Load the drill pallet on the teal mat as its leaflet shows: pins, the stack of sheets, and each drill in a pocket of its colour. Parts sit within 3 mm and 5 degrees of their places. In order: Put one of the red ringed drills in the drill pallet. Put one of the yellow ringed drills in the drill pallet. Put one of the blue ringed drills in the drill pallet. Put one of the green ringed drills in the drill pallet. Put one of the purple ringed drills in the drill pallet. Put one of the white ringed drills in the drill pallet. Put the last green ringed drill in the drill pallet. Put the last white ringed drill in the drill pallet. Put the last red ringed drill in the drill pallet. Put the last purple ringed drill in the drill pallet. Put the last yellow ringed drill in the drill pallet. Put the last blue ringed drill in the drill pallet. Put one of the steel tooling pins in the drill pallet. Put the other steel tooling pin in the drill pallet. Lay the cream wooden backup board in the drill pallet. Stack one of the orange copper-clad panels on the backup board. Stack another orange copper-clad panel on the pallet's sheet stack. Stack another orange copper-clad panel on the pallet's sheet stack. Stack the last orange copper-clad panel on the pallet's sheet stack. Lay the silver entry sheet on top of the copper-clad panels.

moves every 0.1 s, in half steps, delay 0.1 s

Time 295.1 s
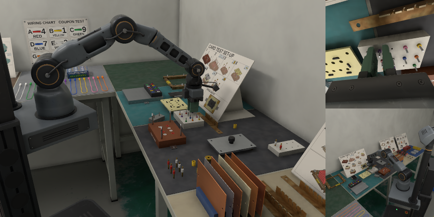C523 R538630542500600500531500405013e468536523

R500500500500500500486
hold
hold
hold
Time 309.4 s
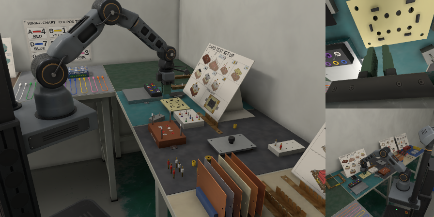C523 R510621571500600500532500405013e452520534

R539500392
R540500393
R542500395500502500500
R542500393
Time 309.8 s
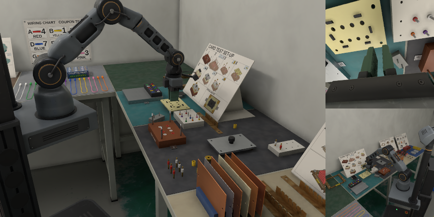C523 R517621552500600500532500405013e455519526

R540500393
R538502396
R535506406
R525520432
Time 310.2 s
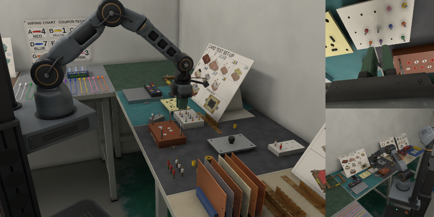C523 R526621530500600500531500405013e459520516

R514528461
R506520485499500498500
hold
hold
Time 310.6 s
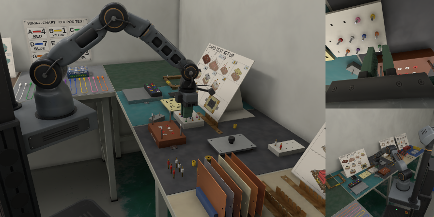C523 R529625520500600500531500405013e463524511

hold
R500510500
R498520501
R498526501
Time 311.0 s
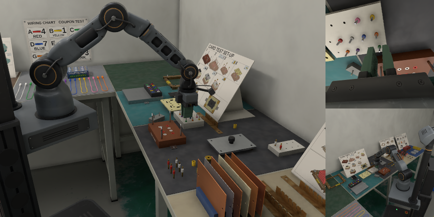C523 R530626519500600500531500405013e463524512

R498522501
R500512500
R500504500
hold
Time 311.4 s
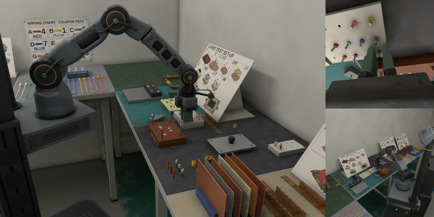C523 R529630520500600500531500405013e464526512

R500500500500500500486
hold
hold
hold
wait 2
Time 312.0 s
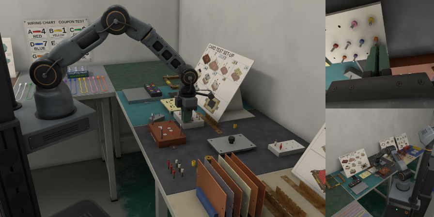C523 R529630520500600500531500405002e464526512

R500496500
R500472500
R500442500
R498412501
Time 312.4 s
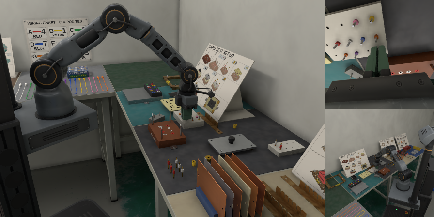C523 R529624520500600500531500405001e462523511

R496396506
R486402528499500503500
R476418553498500505500
R464452580499498509500
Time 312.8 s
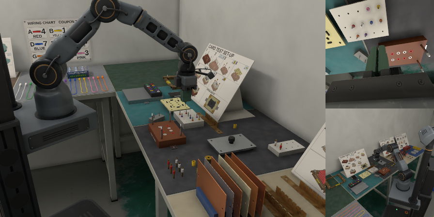C523 R527605525499600499531499405001e454514513

R457482597499498509500
R451500605498498507500
R451502605496498508500
R453500605
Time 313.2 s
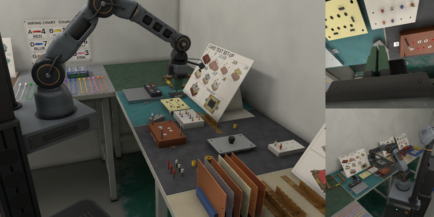C523 R518603543495600498532499405001e451512519

R454500607498498505500
R454500607497498503500
R453500605498496501500
R453502605
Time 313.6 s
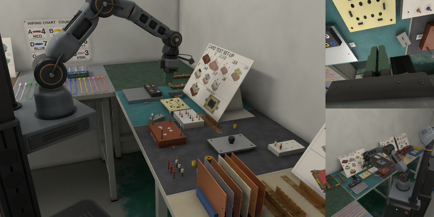C523 R508603568492600495534498406001e447514532

R455500602500498500500
R453500605499498498500
R454500607
R453500605501500497500
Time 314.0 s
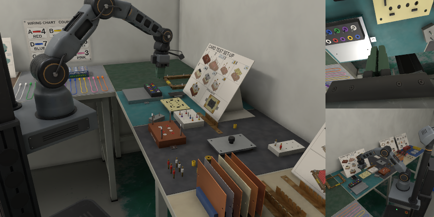C523 R498603590493600494535497406001e443517542

R454500607501502496500
R456500606502502495500
R456500606504502494500
R455506604507502496500
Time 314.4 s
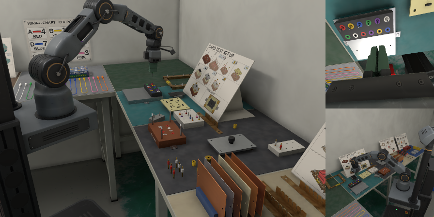C523 R489603612497600495534497406001e440523553

R458516599509502495500
R469550576507502496500
R482580546505502496500
R494582521
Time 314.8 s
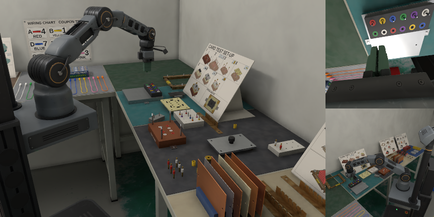C523 R482612628500600499532499405001e438533562

R498560507
R500530500
R501512497
hold
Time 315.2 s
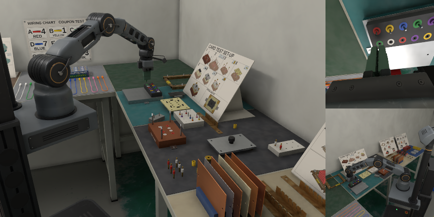C523 R481620629500600500532500405001e439537563

R502500499
hold
R501502502
R501506502
R501510502
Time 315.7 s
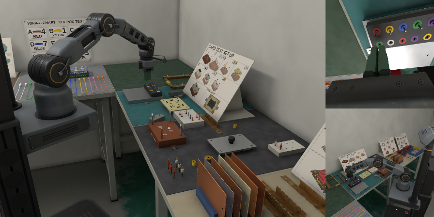C523 R481620629500600500532500405001e439537563

R502510499
R502512499
R499512498
R500512500
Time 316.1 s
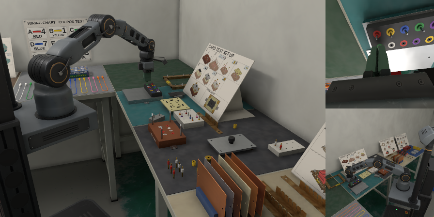C523 R482622629500600500532500405001e439538564

R500510500
R500512500
R500512500
R500514500
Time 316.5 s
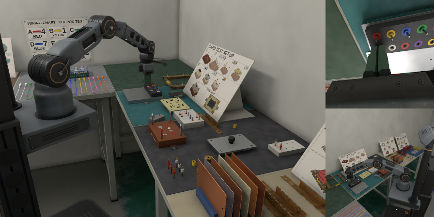C523 R481625629500600500532500405001e439540565

R500508500
R500504500
hold
hold
R500502500500500500512
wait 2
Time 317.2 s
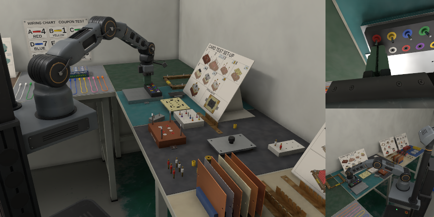C523 R481626629500600500532500405001e439540565

hold
hold
hold
R500494500
R500468500
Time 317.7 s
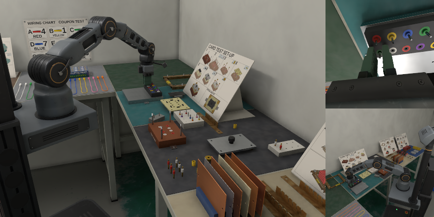C523 R481627629500600500532500405013e439540565

R502440495
R512416479498500501500
R521416457497500503500
R537444428495498504500
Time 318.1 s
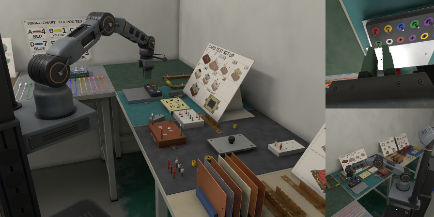C523 R482616627500600500532500405013e439534562

R549480407494498506500
R556498397494498506500
R556500397496498506500
R553500395
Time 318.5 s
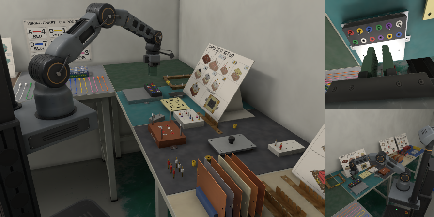C523 R493609607496600496534497406013e443524550

R554502397499500503500
R556500397499502503500
R556500397
R554500399500502500500
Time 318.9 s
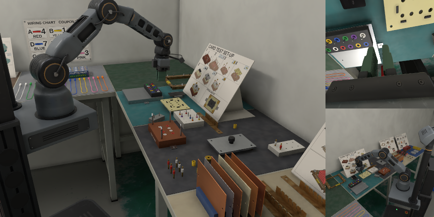C523 R504609586494600495533498406013e448520540

R554500399502502499500
R556500398502502499500
R556500398503502497500
R556500397
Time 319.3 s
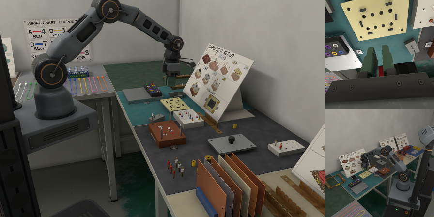C523 R514609567494600497532499405013e452519533

R556500397502502495500
R556502398502502493500
R554512403502502493500
R544544424502500493500
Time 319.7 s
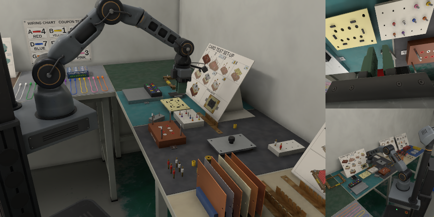C523 R527609543498600499531500405013e458520520

R529574450
R513576477
R504556492
R500530500
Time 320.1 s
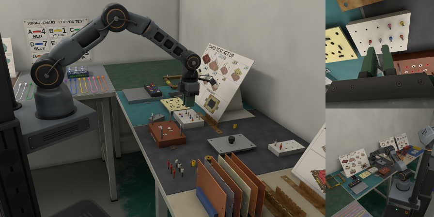C523 R532621534499600500531500405013e463525518

hold
hold
R500498500
hold
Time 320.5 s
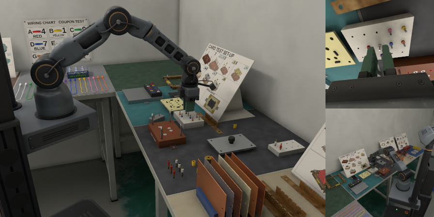C523 R533625534500600500531500405013e464527518

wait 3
R499510498
R499522498
R500528500
R500524500
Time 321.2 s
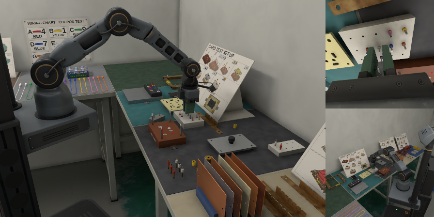C523 R532628533500600500531500405013e465529519

R500516500
hold
hold
R500498500500500500486
hold
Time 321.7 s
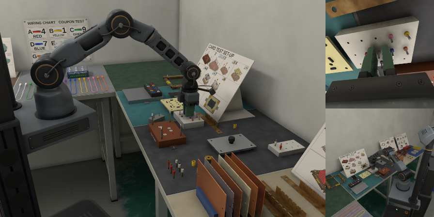C523 R532630533500600500531500405013e466530519

hold
hold
R500496500
R500472500
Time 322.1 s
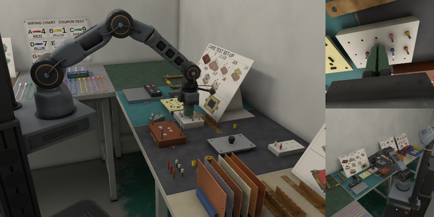C523 R532630533500600500531500405001e466530519

R497446503
R489430518
R478432541
R463456570
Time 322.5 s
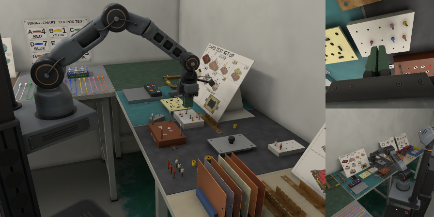C523 R531619536500600500531500405001e462525519

R450484589
R446500597
R447502598
R446500601
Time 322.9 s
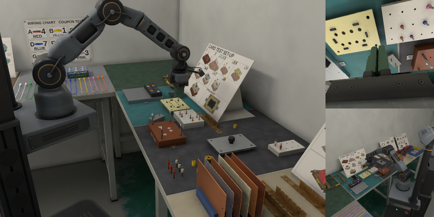C523 R520615557500600500531500405001e454519528

R445500599
R445500599
R445500599
R445500599
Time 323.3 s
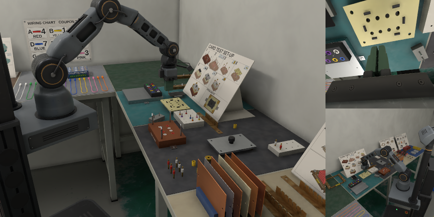C523 R508615578500600500531500405001e449519538

R445500599
R445500599
R444500602
R444500602500498500500
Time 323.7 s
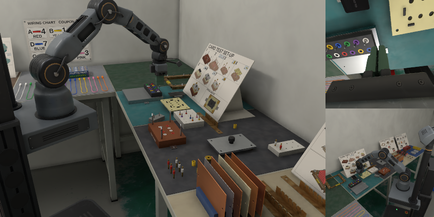C523 R497615598500600500531500405001e444522547

R445500599
R448502594
R452506588
R466520562
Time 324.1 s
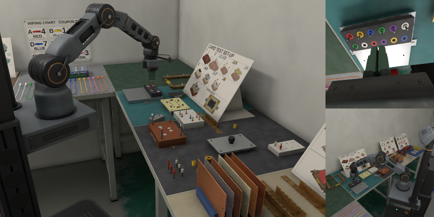C523 R486616618500600499532499405001e440529557

R482532534
R495524510
hold
hold
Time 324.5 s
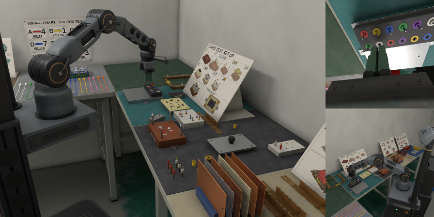C523 R483620623500600500532500405001e439533560

hold
R502502499
R502506499
R500510500
R500512500
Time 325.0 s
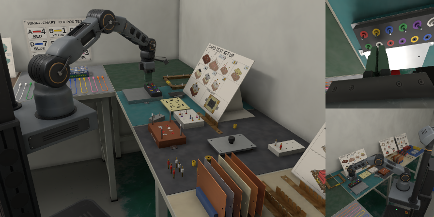C523 R484621623500600500532500405001e440533561

R500512500
R500512500
R500510500
R500510500
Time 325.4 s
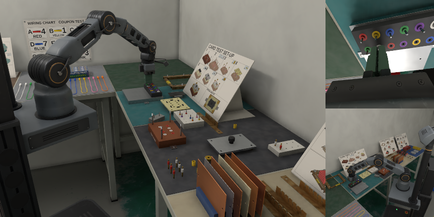C523 R483623623500600500532500405001e440535561

R500512500
R502514499
R502512499
R502506499
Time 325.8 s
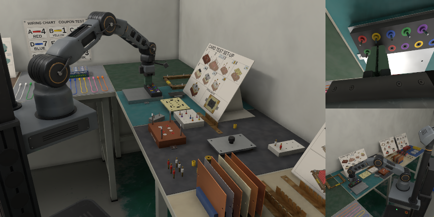C523 R483626623500600500532500405001e440536562

hold
hold
R502500499500500500512
hold
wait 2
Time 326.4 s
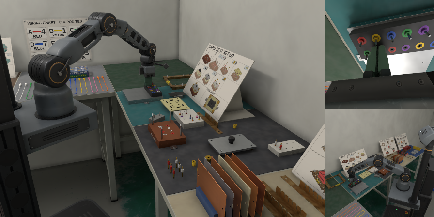C523 R483626623500600500532500405009e440536562

hold
R498500501
R499494498
R504474492
R513460477
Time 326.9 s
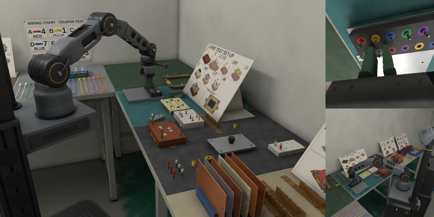C523 R483626623500600500532500405013e440536562

R530470445
R546490419
R555500407
R556500403
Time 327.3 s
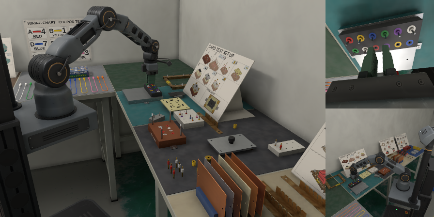C523 R489621613500600500532500405013e442529555

R556500403
R556500403
R556500405
R554500405500502500500
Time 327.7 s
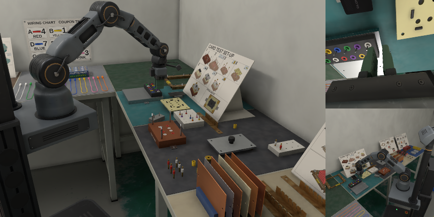C523 R501621592500600500532500405013e447524546

R554500405
R554500403
R554500403
R554500405
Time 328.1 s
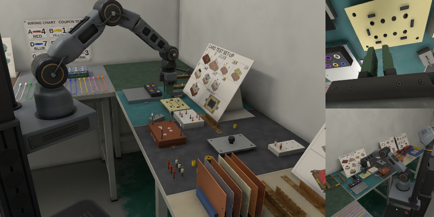C523 R513621570500600500531501405013e454522534

R554500405
R554502405
R552504406
R547510416
